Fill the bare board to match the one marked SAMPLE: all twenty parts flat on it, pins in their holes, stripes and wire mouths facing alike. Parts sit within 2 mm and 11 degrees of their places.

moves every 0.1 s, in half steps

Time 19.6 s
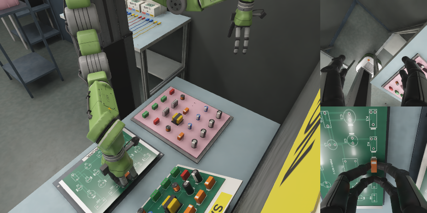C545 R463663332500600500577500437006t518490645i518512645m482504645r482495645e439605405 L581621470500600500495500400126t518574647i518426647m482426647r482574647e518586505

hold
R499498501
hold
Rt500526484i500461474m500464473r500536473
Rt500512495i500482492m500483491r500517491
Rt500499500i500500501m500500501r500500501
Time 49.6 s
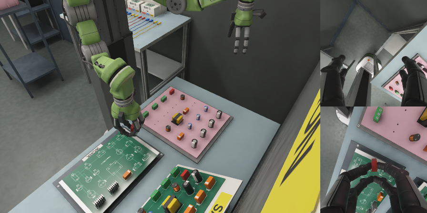C545 R465651369501600501599499485005t518491645i518512646m482504645r482495645e431611435 L581621470500600500495500400126t518574647i518426647m482426647r482574647e518586505

R427500431499444501500
R426498430499444501500
R426498433499444501500
R427498434497444500500
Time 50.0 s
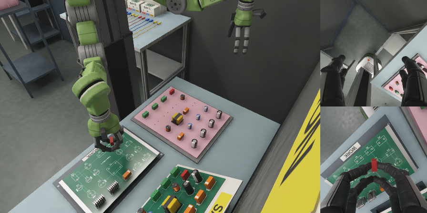C545 R450651355500600501596499526005t518491645i518512646m482504645r482495645e431607426 L581621470500600500495500400126t518574647i518426647m482426647r482574647e518586505

R427500434497444500500
R426500433499444501500
R427502434499444501500
R428508438497448500500
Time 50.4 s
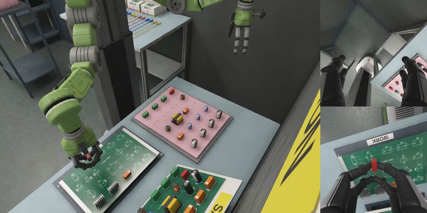C545 R434652340501600501577499563005t518491645i518512646m482504645r482495645e428603415 L581621470500600500495500400126t518574647i518426647m482426647r482574647e518586505

R439520450496462501500
R453532462497476503500
R475536479499488501500
R492532494
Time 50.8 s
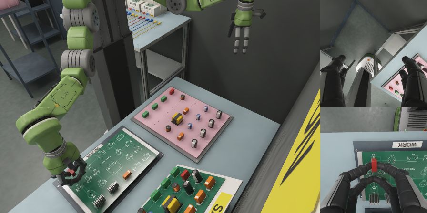C545 R424658331500600501563499578005t518491645i518512646m482504645r482495645e425602408 L581621470500600500495500400126t518574647i518426647m482426647r482574647e518586505

R500520503
hold
hold
hold
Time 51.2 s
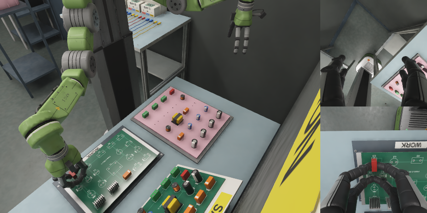C545 R424660331500600500563500578005t518491645i518512646m482504645r482495645e425603408 L581621470500600500495500400126t518574647i518426647m482426647r482574647e518586505

hold
hold
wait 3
R501498504
R501502504500502500500
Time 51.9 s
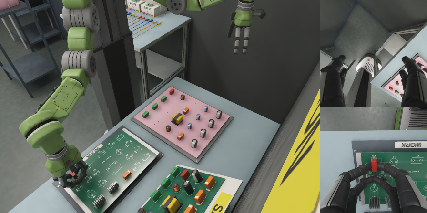C545 R424661331500600500563500578005t518491645i518512646m482504645r482495645e425603408 L581621470500600500495500400126t518574647i518426647m482426647r482574647e518586505

R500506503500504500500
R500506503t500530481i500455466
R499506501
R500508503
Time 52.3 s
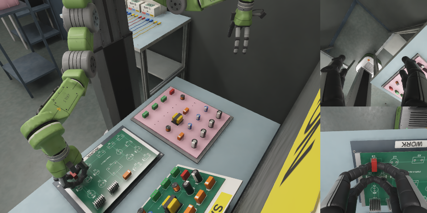C545 R424662331500600500564500577005t518491645i518512645m482504645r482495645e425603408 L581621470500600500495500400126t518574647i518426647m482426647r482574647e518586505

R500510503
hold
hold
hold
R500500503
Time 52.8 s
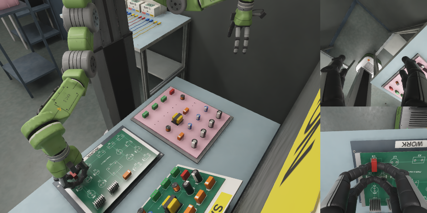C545 R424662331500600500564500577005t518491645i518512645m482504645r482495645e425603408 L581621471500600500495500400126t518574647i518426647m482426647r482574647e518586505

R500490503
R499490501
hold
hold
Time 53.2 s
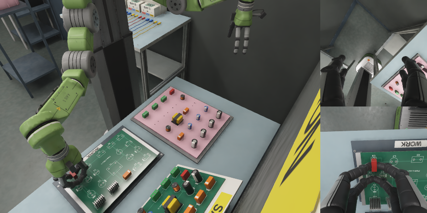C545 R424661331500600500564500577005t518491645i518512645m482504645r482495645e425603408 L581621470500600500495500400126t518574647i518426647m482426647r482574647e518586505

hold
hold
hold
R500500503
R500502503
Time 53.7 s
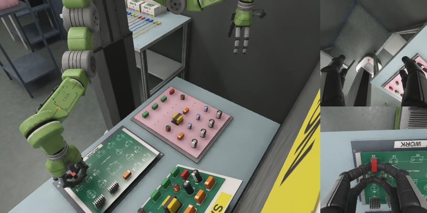C545 R424661331500600500564500577005t518491645i518512645m482504645r482495645e425603408 L581621470500600500495500400126t518574647i518426647m482426647r482574647e518586505

R500506503500498500500
R499506501
R499506501
R500510503
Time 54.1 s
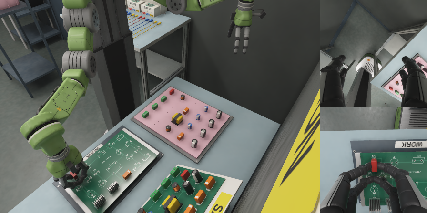C545 R424662331500600500564500577005t518491645i518512645m482504645r482495645e425603408 L581621470500600500495500400126t518574647i518426647m482426647r482574647e518586505

hold
hold
hold
R500498503
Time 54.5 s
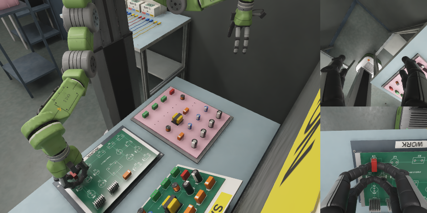C545 R424662331500600500564500577005t518491645i518512645m482504645r482495645e425603408 L581621471500600500495500400126t518574647i518426647m482426647r482574647e518586505

R500490503
R499490501
hold
hold
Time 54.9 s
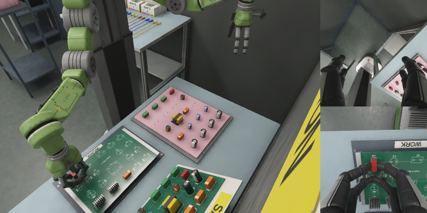C545 R424661331500600500564500577005t518491645i518512645m482504645r482495645e425603408 L581621470500600500495500400126t518574647i518426647m482426647r482574647e518586505

hold
hold
hold
R500500500
R500502500
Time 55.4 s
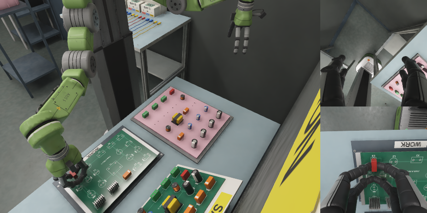C545 R425661331500600500564500577005t518491645i518512645m482504645r482495645e425603408 L581621470500600500495500400126t518574647i518426647m482426647r482574647e518586505

R500504503
R500506503
R500508503
R500508503
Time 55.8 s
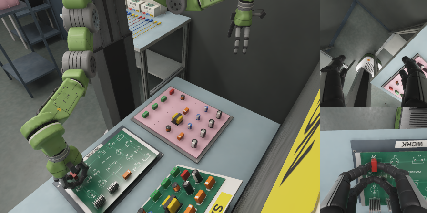C545 R425662331500600500564500577005t518491645i518512645m482504645r482495645e425603408 L581621470500600500495500400126t518574647i518426647m482426647r482574647e518586505

R500506503
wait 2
Rt500523487i500464477m500466476r500533477
Rt500508496i500486494m500487493r500513494
Rt500499500i500500501m500501500r500500501
Rt500499500i500501500r500499500
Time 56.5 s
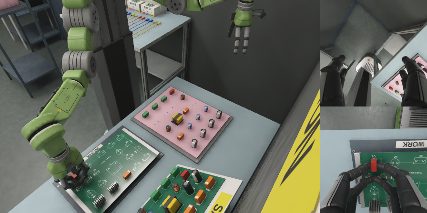C545 R425663331500600500564500577007t518489646i518513646m482505646r482494646e425604408 L581621470500600500495500400126t518574647i518426647m482426647r482574647e518586505

Rt500499500i500502500m500501500r500498500
Rt500499499i500502499m500501499r500498499
Rt500495500i500506500m500506500r500493500
Rt500491500i500508500m500512500r500490500
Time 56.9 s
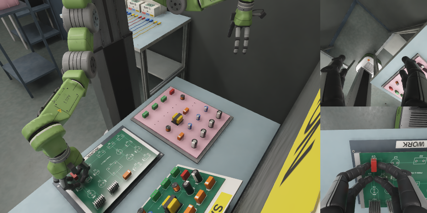C545 R425663331500600501564500577015t518486646i518517646m482509646r482489646e425604408 L581621470500600500495500400126t518574647i518426647m482426647r482574647e518586505

Rt500492501m500512501r500491501
Rt500497501i500502501r500494501
R500494503i500499501r500497501
R500480503
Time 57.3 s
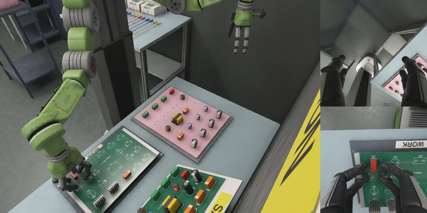C545 R425662331500600500564500577024t518480647i518521647m482519646r482481647e425604408 L581621470500600500495500400126t518574647i518426647m482426647r482574647e518586505

R503464503
R519456512r500499500
R542460524
R567472536500500500500
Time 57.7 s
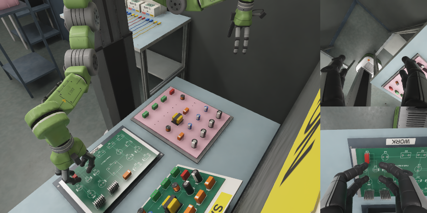C545 R431654334500600500564500577023t518481647i518520647m482519647r482481647e427603410 L581621470500600500495500400126t518574647i518426647m482426647r482574647e518586505

R583484545
R590494550
R592496548
R592498548
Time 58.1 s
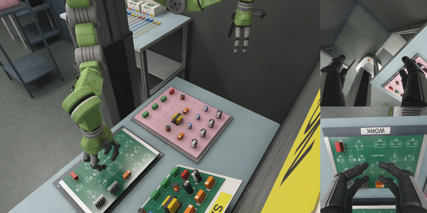C545 R451653345499600500564501577023t518481647i518520647m482519647r482480647e432605418 L581621470500600500495500400126t518574647i518426647m482426647r482574647e518586505

R592500548
R590500550
R590500550
R590500550
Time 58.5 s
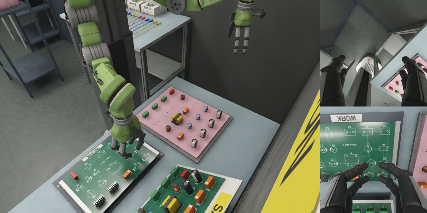C545 R471653355499600500564501577023t518481647i518520647m482519647r482480647e437606423 L581621470500600500495500400126t518574647i518426647m482426647r482574647e518586505

R589498548
R590498547
R590498547
R590500550501498499500
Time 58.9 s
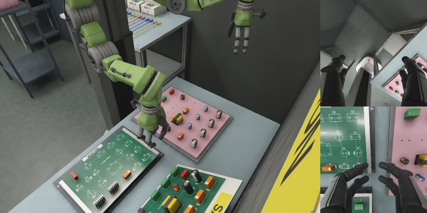C545 R491653365499600500564501577023t518481647i518520647m482519647r482480647e443606424 L581621470500600500495500400126t518574647i518426647m482426647r482574647e518586505

R590498550
R590498550
R589498548
R589498548
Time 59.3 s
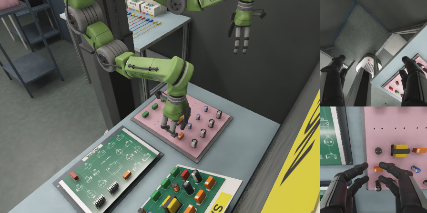C545 R511653376499600500563500578023t518481647i518520647m482519647r482480647e451605424 L581621470500600500495500400126t518574647i518426647m482426647r482574647e518586505

R586498545
R575500539
R560502532
R535508519
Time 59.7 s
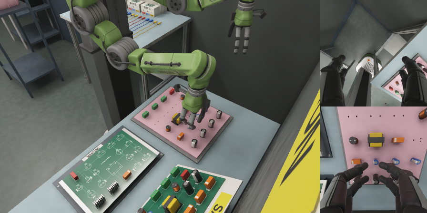C545 R526654384499600500563500578023t518481647i518520647m482519647r482480647e461603424 L581621471500600500495500400126t518574647i518426647m482426647r482574647e518586505

R514514509
R504510504
hold
R497498500499500499500
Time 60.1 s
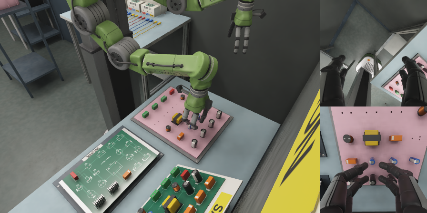C545 R527656385500600500563500578023t518481647i518520647m482519647r482480647e462603424 L581621471500600500495500400126t518574647i518426647m482426647r482574647e518586505

hold
R497502500
R497516497
R496528496
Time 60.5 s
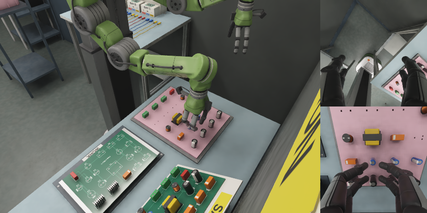C545 R527658384500600500563500578023t518481647i518520647m482519647r482480647e462604425 L581621471500600500495500400126t518574647i518426647m482426647r482574647e518586505

R494532497
R496528498
R497516500
hold
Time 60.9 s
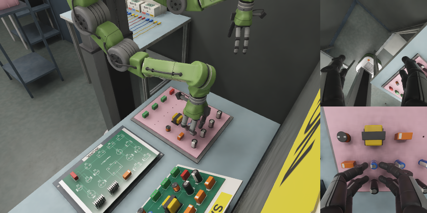C545 R527663384500600500563500578023t518481647i518520647m482519647r482480647e461605425 L581621471500600500495500400126t518574647i518426647m482426647r482574647e518586505

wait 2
R499498501
Rt500506500i500494500m500495500r500505500
hold
Rt500506500i500494500m500495500r500505500
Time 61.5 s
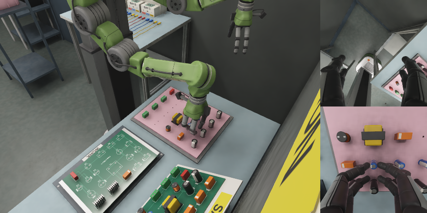C545 R527663384500600500563500578014t518486647i518516647m482515647r482484647e461605425 L581621471500600500495500400126t518574647i518426647m482426647r482574647e518586505

Rt500506500i500494500m500495500r500505500
Rt500501500i500499500m500495500r500505500
Rt500500499i500499499m500495500r500505500
Rm500495500r500505500
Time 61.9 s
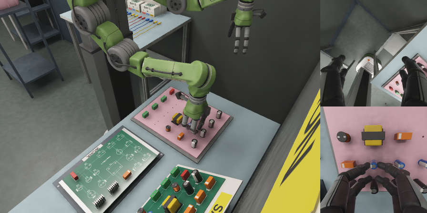C545 R527663384500600500563500578014t518486647i518516647m482510647r482489647e461605425 L581621471500600500495500400126t518574647i518426647m482426647r482574647e518586505

Rm500495500r500505500
Rm500495500r500506500
Rt500507497i500489496m500491496r500509496
Rt500520490i500471485m500474484r500526484
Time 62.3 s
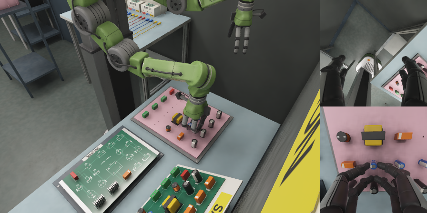C545 R527663384500600500563500578013t518486646i518515647m482507647r482494647e461605425 L581621471500600500495500400126t518574647i518426647m482426647r482574647e518586505

Rt500531481i500457471m500461468r500539468
Rt500533479i500455467m500459465r500541465
hold
Rm500460467r500540467
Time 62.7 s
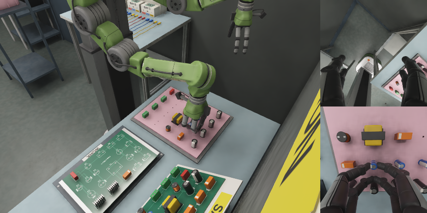C545 R527663384500600500563500578009t518488645i518513646m482504645r482496645e461605425 L581621471500600500495500400126t518574647i518426647m482426647r482574647e518586505

R497498500t500531481
hold
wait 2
R497480500
R494460500
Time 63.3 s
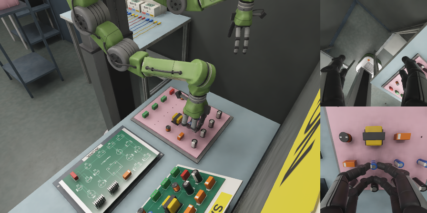C545 R527662383500600500563500578009t518488645i518513646m482504645r482496645e461605425 L581621471500600500495500400126t518574647i518426647m482426647r482574647e518586505

R480448491
R464446479
R440458463
R420476449
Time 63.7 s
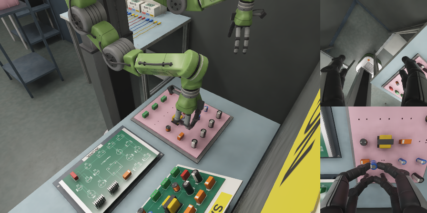C545 R517651378501600499563500578009t518488645i518513646m482504645r482496645e457604424 L581621471500600500495500400126t518574647i518426647m482426647r482574647e518586505

R408490443
R408496443
R408500443
R408500443
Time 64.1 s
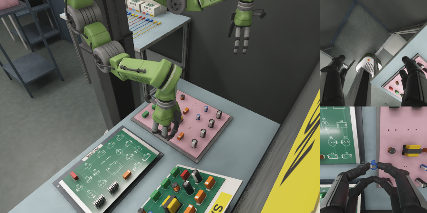C545 R498650365501600500563499578009t518488645i518513646m482504645r482496645e449605422 L581621470500600500495500400126t518574647i518426647m482426647r482574647e518586505

R410500445
R410498445
R408500446
R410500445
